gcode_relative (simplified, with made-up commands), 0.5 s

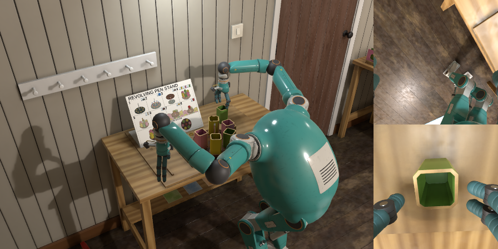R 543 -153 919, 0 1 -100, 97 -26 0, 71, tips 0 -45 146, 12 43 147, -12 44 147. L 262 548 1009, 0 0 -100, 61 -79 0, 126, tips 0 75 145, 12 -74 147, -12 -74 147. Base. Camera -673 1273 1998, 61 -57 -55, -69 -72 -3

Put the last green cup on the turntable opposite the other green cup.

T1 G91 G1 X0.6 Y0.0 Z-18.3 A-0.2 B0.5 C0.0 S71.3
